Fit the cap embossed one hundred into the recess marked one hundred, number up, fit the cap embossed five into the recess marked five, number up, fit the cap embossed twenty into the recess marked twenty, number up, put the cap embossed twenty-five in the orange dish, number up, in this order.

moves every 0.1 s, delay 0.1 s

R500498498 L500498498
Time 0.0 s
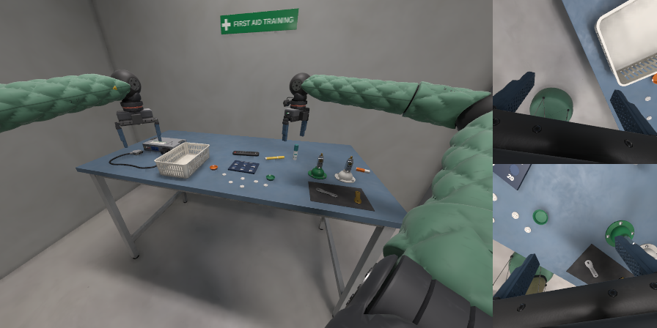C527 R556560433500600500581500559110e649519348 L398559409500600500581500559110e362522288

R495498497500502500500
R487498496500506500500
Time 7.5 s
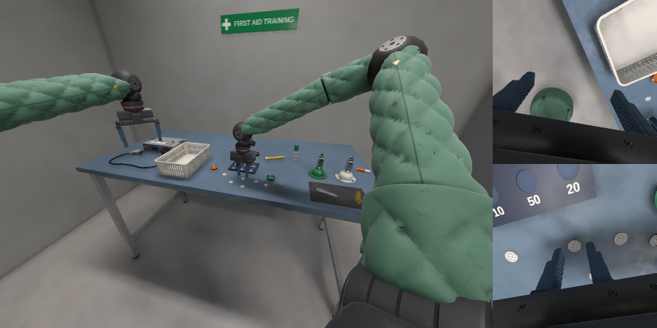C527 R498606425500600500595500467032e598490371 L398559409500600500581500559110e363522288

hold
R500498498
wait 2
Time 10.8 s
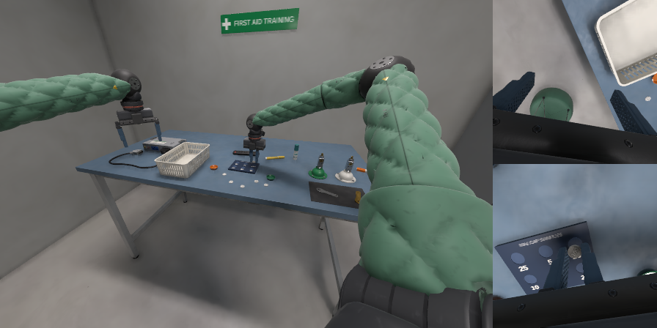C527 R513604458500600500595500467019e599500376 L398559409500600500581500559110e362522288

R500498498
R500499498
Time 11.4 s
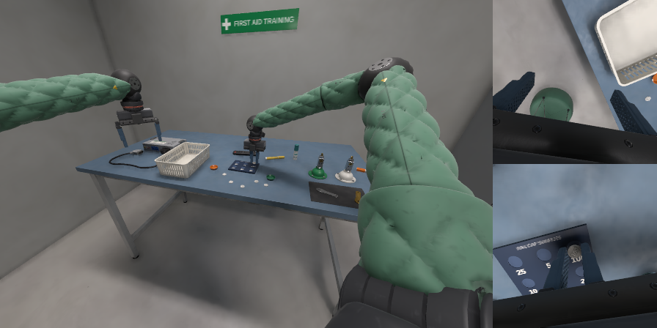C527 R513606458500600500595500468019e599500377 L398559409500600500581500559110e363522288

R500504498
R500502498
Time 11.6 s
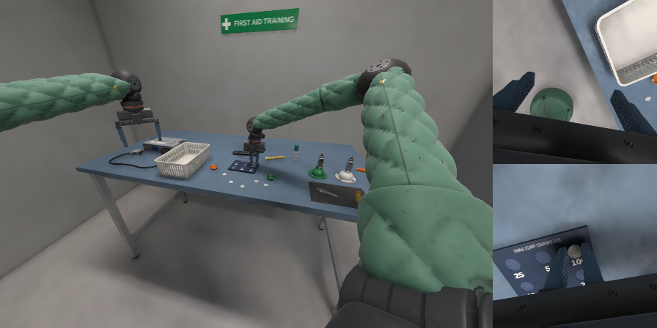C527 R513608458500600500595500468019e598501377 L398559409500600500581500559110e363522288

hold
hold
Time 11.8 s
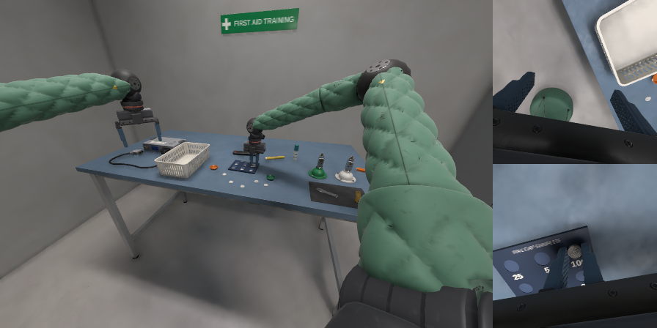C527 R513608458500600500595500468019e598501377 L398559409500600500581500559110e362522288

R500498499500500500510
R500498499500500500507
hold
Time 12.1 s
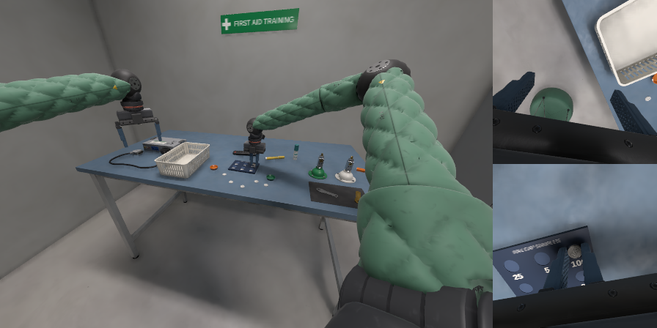C527 R513608458500600500595500468019e598501377 L398559409500600500581500559110e362522288

hold
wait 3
R501491496
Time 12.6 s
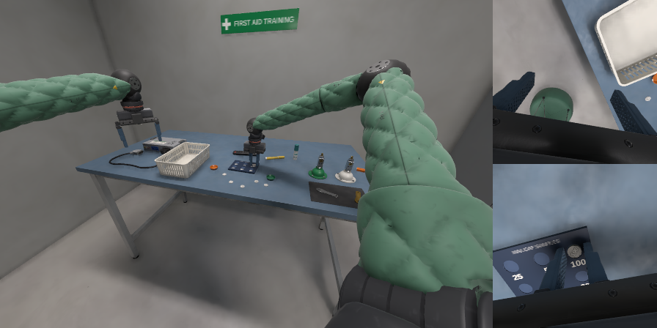C527 R513608459500600500595500468026e598501377 L398559409500600500581500559110e363522288

R502483490500500500506
R506480475
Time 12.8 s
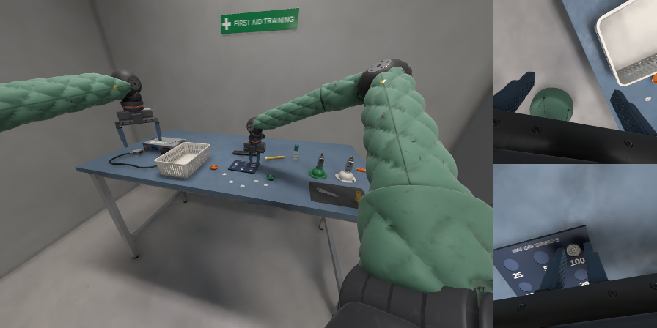C527 R513607458500600500595500468026e599501377 L398559409500600500581500559110e363522288

R510483459
R513489449e524494484
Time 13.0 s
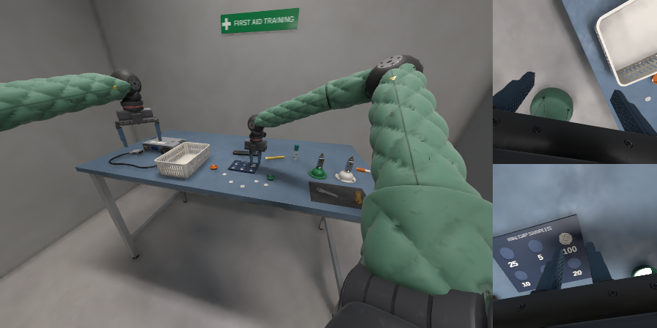C527 R515603452500600500595500467032e603499374 L398559409500600500581500559110e363522288

R514494446e524496484
R513498445e524498484
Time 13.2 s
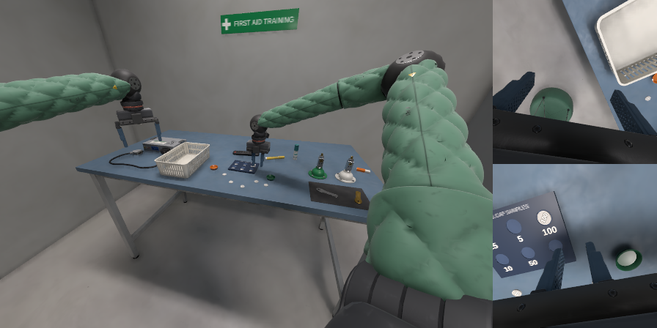C527 R517602441500600501595500468032e610498370 L398559409500600500581500559110e362522288

R513500446
R513503448
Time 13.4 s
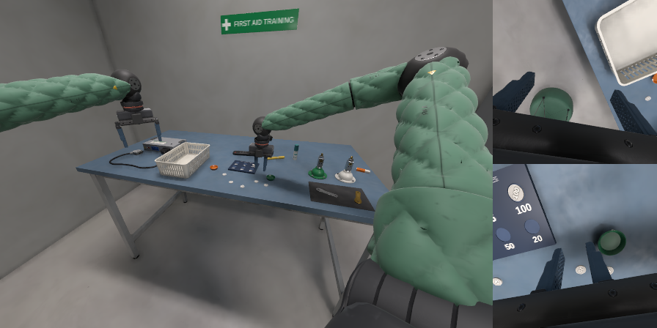C527 R520602430500600501595501468032e616497365 L398559409500600500581500559110e362522288

R512506451
R509507463
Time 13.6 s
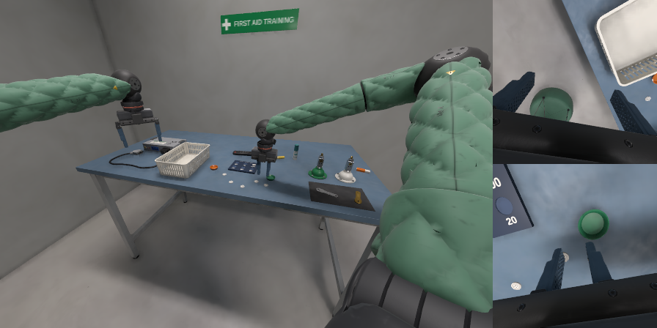C527 R523603419500600501595500468032e623497361 L398559409500600500581500559110e362522288

R505507476
R502505488
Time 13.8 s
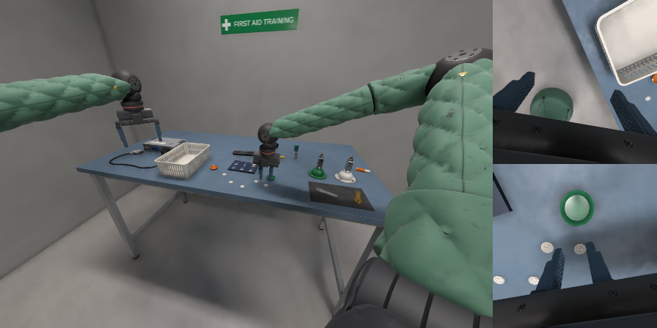C527 R524605413500600501595500467032e627498358 L398559410500600500581500559110e362522289

R501501496
hold
